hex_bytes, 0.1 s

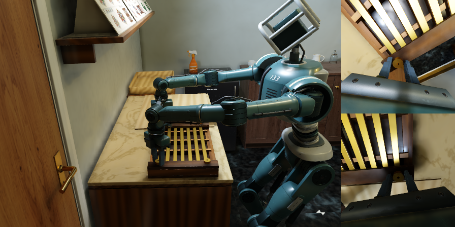R -70 633 1374, 0 100 0, -99 0 -12, 33. L -79 632 995, 0 100 0, 66 0 -75, 33. Base. Camera 708, -2 39 92, 100 4 0

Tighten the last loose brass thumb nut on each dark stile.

8008008008017FF569B358027F67F87FA802565B27800800800
